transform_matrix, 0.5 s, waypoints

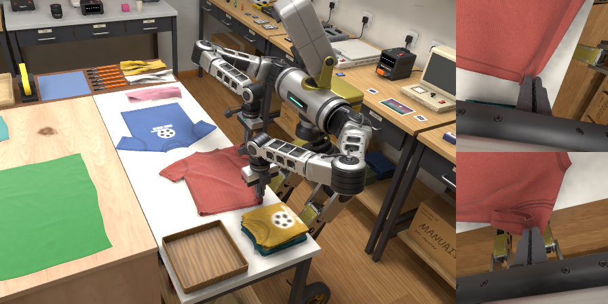R 244 -86 932, -1 -3 -100, -1 -100 3, 2. L 325 152 898, -14 -3 -99, -99 2 14, 3. Base. Camera 905 961 1767, -39 -71 -58, -89 45 5
right matrix: 1.000 -0.011 -0.006 0.244 -0.011 -0.999 -0.032 -0.086 -0.005 0.033 -0.999 0.932; gripper: 0.002
left matrix: -0.019 -0.990 -0.140 0.325 -0.999 0.024 -0.033 0.152 0.036 0.139 -0.990 0.898; gripper: 0.003
base: 0.000 0.000 0.000

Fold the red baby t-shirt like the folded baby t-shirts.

right matrix: 1.000 -0.009 -0.002 0.273 -0.009 -1.000 -0.027 -0.091 -0.001 0.027 -1.000 0.954; gripper: 0.000
left matrix: -0.016 -0.979 -0.201 0.329 -0.999 0.024 -0.040 0.152 0.044 0.200 -0.979 0.903; gripper: 0.006
